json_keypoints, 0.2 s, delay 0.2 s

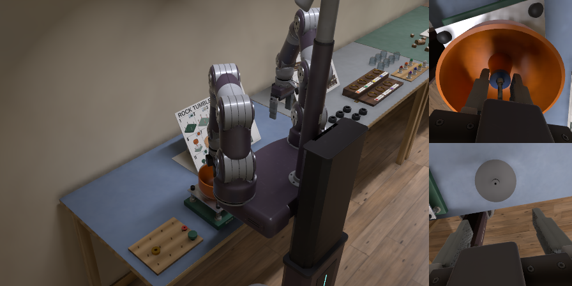R 282 -344 307, -1 0 -100, 0 -100 0, 94. L 298 7 150, 0 -4 -100, 89 -46 2, 34. Base. Camera -595 952 1219, 57 -59 -57, -72 -70 0
{"right": {"points": [283.4, -344.2, 426.5, 282.4, -286.8, 306.7, 282.4, -400.8, 306.3]}, "left": {"points": [297.6, 11.9, 269.9, 321.7, -5.3, 150.4, 273.5, 19.6, 149.4]}, "base": [0.0, 0.0, 0.000]}

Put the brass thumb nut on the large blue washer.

{"right": {"points": [283.4, -344.4, 426.3, 282.3, -286.9, 306.6, 282.3, -400.9, 306.1]}, "left": {"points": [298.6, 11.7, 269.8, 326.1, -7.3, 150.5, 271.0, 21.2, 149.4]}, "base": [-0.1, 0.0, 0.000]}
